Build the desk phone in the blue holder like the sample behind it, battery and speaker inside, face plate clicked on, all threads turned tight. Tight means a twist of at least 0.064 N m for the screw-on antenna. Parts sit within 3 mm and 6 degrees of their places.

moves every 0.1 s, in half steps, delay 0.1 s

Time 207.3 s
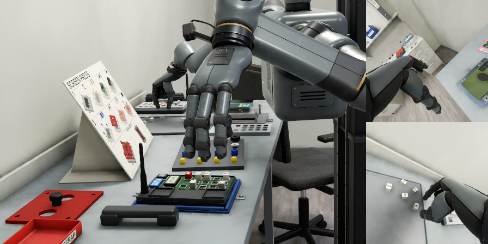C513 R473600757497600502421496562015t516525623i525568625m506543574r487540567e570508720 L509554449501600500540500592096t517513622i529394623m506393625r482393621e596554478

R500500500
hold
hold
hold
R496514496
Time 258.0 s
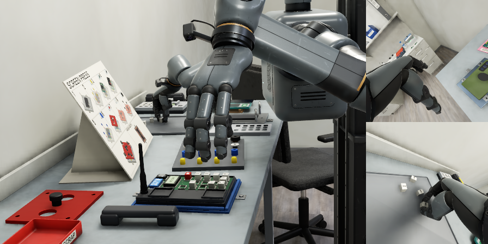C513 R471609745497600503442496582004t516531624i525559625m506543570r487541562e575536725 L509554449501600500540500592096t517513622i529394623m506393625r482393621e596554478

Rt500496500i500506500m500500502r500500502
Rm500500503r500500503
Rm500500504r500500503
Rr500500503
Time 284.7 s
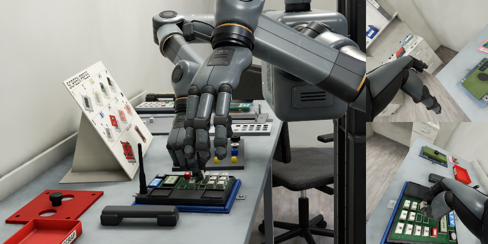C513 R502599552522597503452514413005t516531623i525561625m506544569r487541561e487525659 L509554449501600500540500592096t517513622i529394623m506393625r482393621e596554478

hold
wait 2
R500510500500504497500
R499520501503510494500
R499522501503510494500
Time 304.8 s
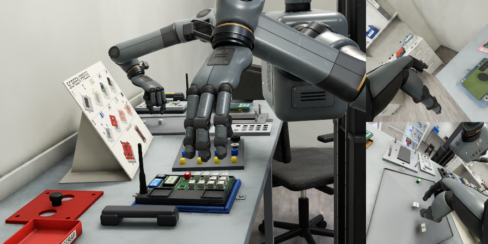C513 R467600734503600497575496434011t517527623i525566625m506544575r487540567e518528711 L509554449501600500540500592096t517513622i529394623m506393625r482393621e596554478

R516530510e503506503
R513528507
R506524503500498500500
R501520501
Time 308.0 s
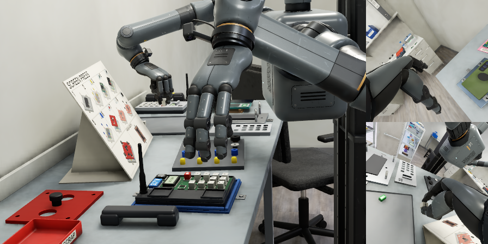C513 R477585698509600500577492437001t516534623i524557625m506544570r487540562e533514717 L509554449501600500540500592096t517513622i529394623m506393625r482393621e596554478

R526500368499496493500e480490489
R524500370499496493500e472494486
R524502367500498494500e464496482
R524502370500498494500
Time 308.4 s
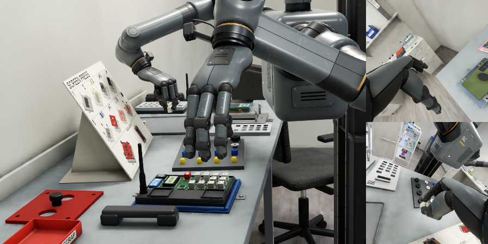C513 R483585670514599501578489439001t516534623i524557625m506544570r487540562e530512715 L509554449501600500540500592096t517513622i529394623m506393625r482393621e596554478

R524502370500498494500
R524502370499496493500
R523502368499496493500e433502454
R523502368500498494500e432498444
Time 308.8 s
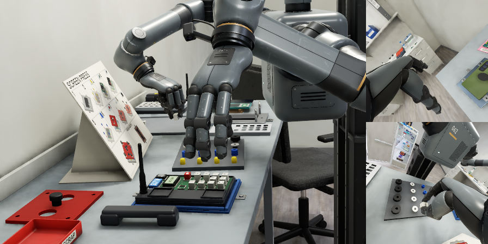C513 R488585643519598502579486441001t516534623i524557625m506544570r487540562e520513710 L509553449501600500540500592096t517513622i529394623m506393625r482393621e596554478

R523502368500498494500e430500434
R524502370500498494500e432510430
R523500368500498494500e433512420
R524502367500498494500e436532417
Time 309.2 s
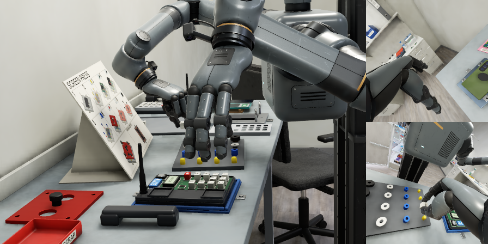C513 R493585615523597504580483442001t516534623i524557625m506544570r487540562e505513696 L509553449501600500540500592096t517513622i529394623m506393625r482393621e596554478

R524502367500496494500e440556416
R524502367500496494500e447554409
R523502368500498494500e457548401
R524504370500498494500e467552397
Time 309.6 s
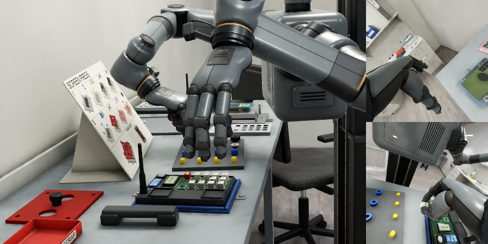C513 R499585587527596506581481445001t516534623i524557625m506544570r487540562e492521678 L509553449501600499540500592096t517513622i529394623m506393625r482393621e596554478

R523514377500498494500e477544393
R520524391499498496500e485534398
R515536419e494528424
R511546446499500499500e500530449
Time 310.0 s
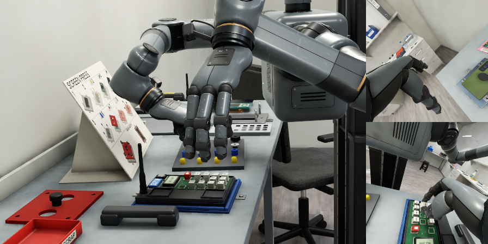C513 R503588563531595508581478446001t516534623i524558625m506544570r487540562e487530655 L509554449501600500540500592096t517513622i529394623m506393625r482393621e596554478

R507552473e501528467
R503548489
R500528497
R499508499
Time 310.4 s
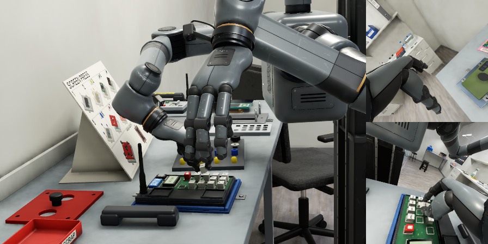C513 R504598558531595508581477446001t516534623i524557625m506544570r487540562e487536647 L509554449501600500540500592096t517513622i529394623m506393625r482393621e596555478

hold
hold
hold
R500512503499506499500t502506499i499493498m500500499r500501499
R501522504497510500500
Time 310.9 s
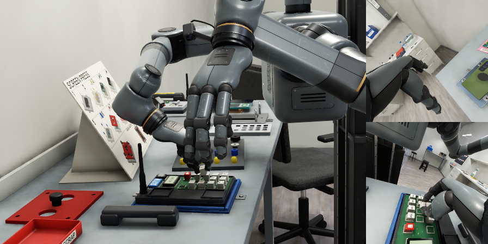C513 R504599558531595507581477446001t516534623i524557625m506544570r487540562e487536647 L509554449501600500540500592096t517513622i529394623m506393625r482393621e596555478

R500522506499510501500
R500516503500508500500
R500512500500504500500
R500508497
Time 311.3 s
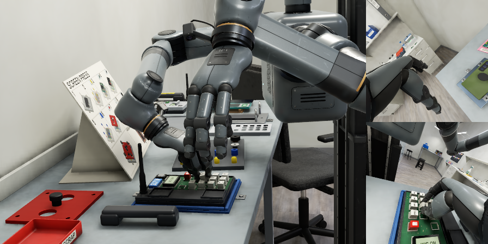C513 R504603558532595504577477440001t516533624i524557625m506544569r487541561e487538650 L509554449501600500540500592096t517513622i529394623m506393625r482393621e596555478

R499506496
hold
R497504500
R497504500
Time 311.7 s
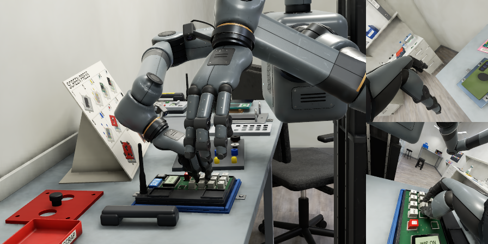C513 R504604558531595504577477441001t517533624i524557625m506544569r487541561e487539649 L509554449501600500540500592096t517513622i529394623m506393625r482393621e596555478

R496504499
hold
R497502500
hold
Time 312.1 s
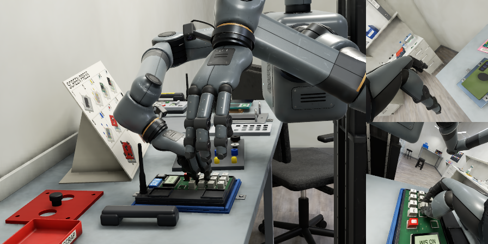C513 R504604558531595504577477441001t517533624i524557625m506544569r487541561e487539649 L509554449501600500540500592096t517513622i529394623m506393625r482393621e596555478

hold
R499502501493502501500
R500502506484502504500
R501502507483502506500e500500528
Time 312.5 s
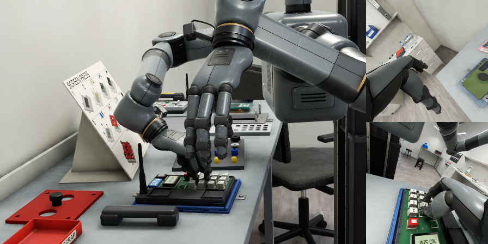C513 R503604558531595501577476441001t517533624i524557625m506544569r487541561e487540650 L509554449501600500540500592096t517513622i529394623m506393625r482393621e596555478

R501502507484502504500t501505499i499495499
Rt501501500i500498500
R497502503t501499500i500501500
Rt501498500
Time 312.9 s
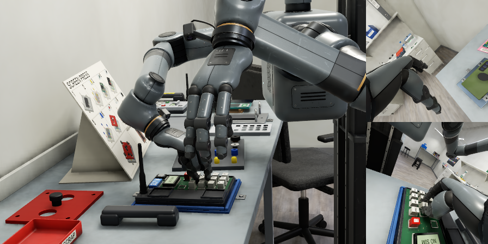C513 R504604558528596492577473442001t516534624i524558626m506544569r487541561e487540656 L509554449501600500540500592096t517513622i529394623m506393625r482393621e596554478

Rt500497500i500501499
R499500501t500497500i500502499
Rt500495500i500504500
Rt500495500i500504500
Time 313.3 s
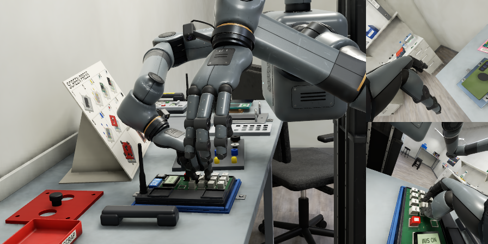C513 R503604559528596492577473442005t516531624i525560625m506544569r487541561e487540656 L509554449501600500540500592096t517513622i529394623m506393625r482393621e596554478

Rt500495500i500502500
Rt501495500
hold
R499498501
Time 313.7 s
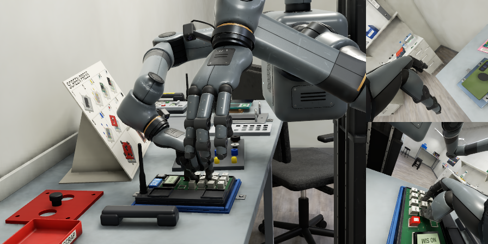C513 R503604559528596492577473442009t516528623i525563625m506544569r487541561e487540656 L509554449501600500540500592096t517513622i529394623m506393625r482393621e596554478

R496488501t501497501
R494478503
R496484501t500501501i500501500m500500501r500500501
Rt500504500i500501500m500500503r500499503
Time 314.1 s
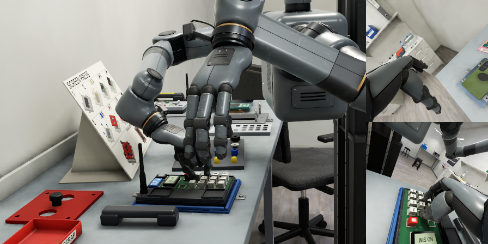C513 R502601559528596492577473442013t517524624i525563625m506544569r487541561e487539656 L509554449501600500540500592096t517513622i529394623m506393625r482393621e596554478

R500498500t499505500i500499500m500500504r500499504
Ri500499500m500500504r500499504
Rm500500503
hold
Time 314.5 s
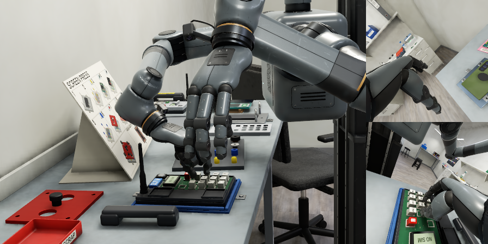C513 R502601559528596492577473442007t517529624i525563625m506544574r487540566e487539656 L509554449501600500540500592096t517513622i529394623m506393625r482393621e596554478

hold
R499474501t500497500i500503500
R497446509499502501500e499466518
R490424535500508503500e503448548
R484418565500516503500e511444581
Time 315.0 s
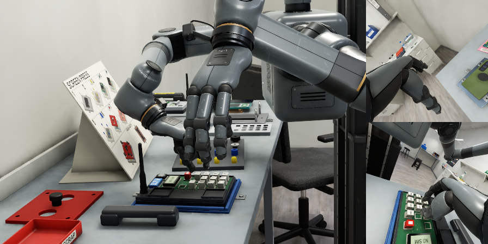C513 R502596560528596492577473442010t516528624i525565625m506544575r487540566e487536658 L509554449501600500540500592096t517513622i529394623m506393625r482393621e596554478

R475440596500522503500e525458609
R470474616501526501500e542472623
R466492626503528503500e556476623
R466498623503528503500e567476614
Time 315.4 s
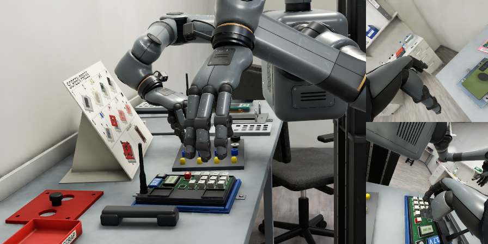C513 R497583578524596488568475431012t516527624i525566625m506544575r487540566e493526680 L509554449501600500540500592096t517513622i529394623m506393625r482393621e596554478

R467502625504528504500e576478603
R468502623504528504500e583482593
R466502626504528501500e585480579
R464500625504528501500
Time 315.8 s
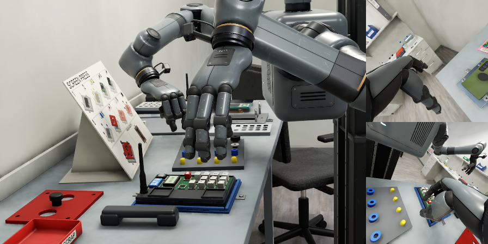C513 R489583605517597485552478418012t516527624i525566625m506544575r487540566e509521703 L509554449501600500540500592096t517513622i529394623m506393625r482393621e596554478

R466502623506528503500
R466500623504528504500
R466500623506528503500
R464500625506528503500
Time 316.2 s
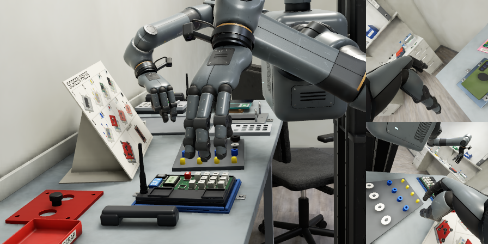C513 R482583631512598484534481408012t516527624i525566625m506544575r487540566e528518716 L509554449501600500540500592096t517513622i529394623m506393625r482393621e596554478

R466502623506528503500
R464502622506528503500
R464500622506528503500
R466500623506528503500
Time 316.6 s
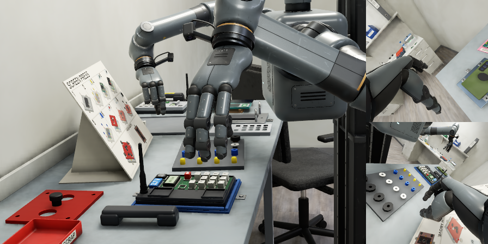C513 R474583658506599486514485402012t516527624i525566625m506544575r487540566e542515720 L509554449501600500540500592096t517513622i529394623m506393625r482393621e596554478

R466500623507528501500
R466500623506528500500
R464500622504528501500e503498500
R466502620507528501500e496498499
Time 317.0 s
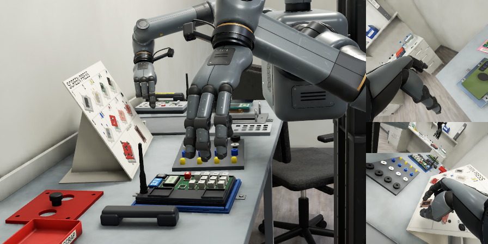C513 R466583685503599488493488401012t516527624i525566625m506544575r487540566e547515721 L509554449501600500540500592096t517513622i529394623m506393625r482393621e596554478

R464500622507528501500e487504499
R464500622507528501500e479512499
R464504622507528501500e470514496
R467510616507528501500
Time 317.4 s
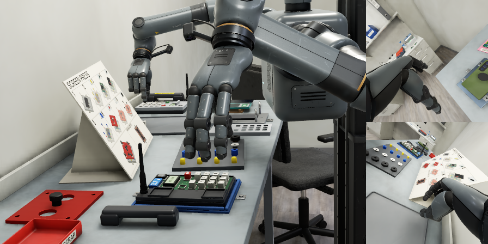C513 R459583712500600492472492404012t516527624i525566625m506544575r487540566e544516721 L509554449501600500540500592096t517513622i529394623m506393625r482393621e596554478

R471522598506524500500
R478538574504516499500
R485550547503510500500
R490556527503506500500
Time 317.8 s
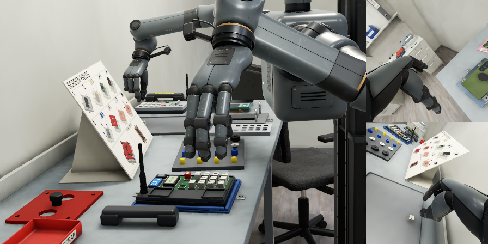C513 R453588733499600495457495410012t516527624i525566625m506544575r487540566e536521720 L509553449501600500540500592096t517513622i529394623m506393625r482393621e596554478

R496552513501504501500
R499546504501502501500
R500528500
hold
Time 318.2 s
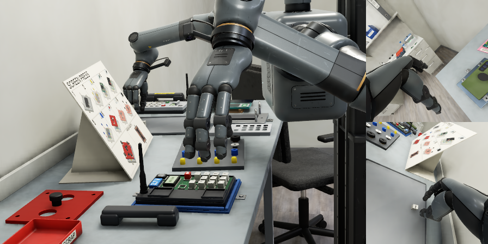C513 R451599737498600495453495412012t516527624i525566625m506544575r487540566e531527719 L509554449501600500540500592096t517513622i529394623m506393625r482393621e596554478

hold
hold
R500500500
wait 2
R506514494
